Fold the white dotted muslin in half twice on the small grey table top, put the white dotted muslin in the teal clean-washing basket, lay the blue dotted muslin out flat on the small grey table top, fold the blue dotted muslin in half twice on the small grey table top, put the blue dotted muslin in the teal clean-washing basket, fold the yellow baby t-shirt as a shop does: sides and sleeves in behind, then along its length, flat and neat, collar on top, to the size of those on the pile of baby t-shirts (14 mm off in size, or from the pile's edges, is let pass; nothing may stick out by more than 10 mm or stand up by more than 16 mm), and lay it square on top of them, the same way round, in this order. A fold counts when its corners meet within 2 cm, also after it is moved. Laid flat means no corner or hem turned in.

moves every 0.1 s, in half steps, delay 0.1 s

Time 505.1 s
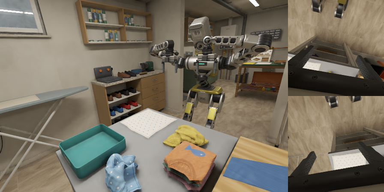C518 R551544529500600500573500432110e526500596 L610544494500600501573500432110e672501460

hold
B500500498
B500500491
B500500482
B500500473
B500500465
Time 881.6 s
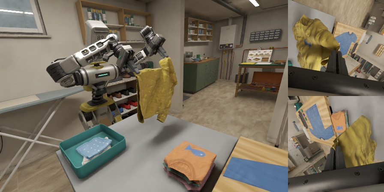C518 R495524403554570454453571552002e403515407 L535510445548570447554429454003e512498541

R530498463 L532502465
R531498467 L531502467500500498500e493498466
R527500467 L529502469e491498468
R523500473 L525502475e493500472
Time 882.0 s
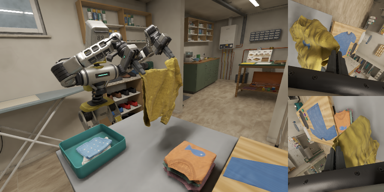C518 R501524396554570454453571552002e407515409 L542511438549570448553429454003e511498534

R517500479498500498500 L519502481
R510498490 L510500492
hold
hold
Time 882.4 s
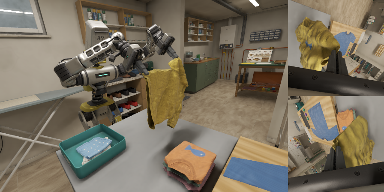C518 R504524393555569453453572551002e408515410 L545511435549570448553428454003e510499531

hold
hold
L500500500
hold
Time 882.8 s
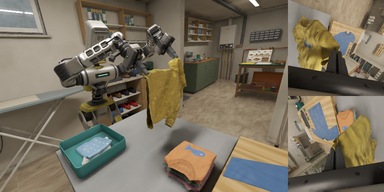C518 R504523393555569453453572551002e408515410 L545511435549570447553428454003e510499531

hold
hold
hold
hold
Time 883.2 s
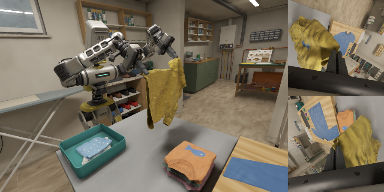C518 R504523393555569453454572551002e408515410 L545511435549570447553428454003e510499531

hold
hold
hold
hold
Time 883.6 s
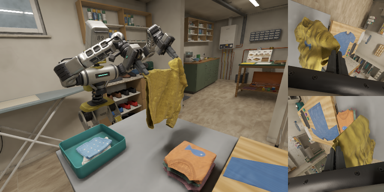C518 R504523393555569453454572551002e408515410 L545511435549570447553428454003e510499531

hold
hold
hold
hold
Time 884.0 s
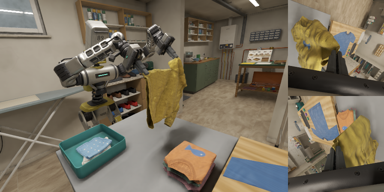C518 R504523393555569453454572551002e408515410 L545511435549570447553428454003e510499531

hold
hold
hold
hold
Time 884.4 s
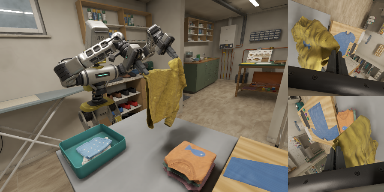C518 R504523393555569453454572551002e408515410 L545511435549570447553428454003e510499531

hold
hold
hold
R497514512502498500500 L496512510504498498500
R491528522502498502500e490508490 L491528524508500496500
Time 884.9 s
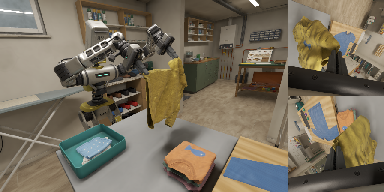C518 R504524393555569453454572552002e408516409 L544511435549570448553428454003e510499531

R481544533504500504500e485512487 L482544535510500498500
R474556539504500506500e483518485 L470556543508500504500
R466564542506500508500 L460562548508500506500
R460564544508500508500 L456564550508500508500
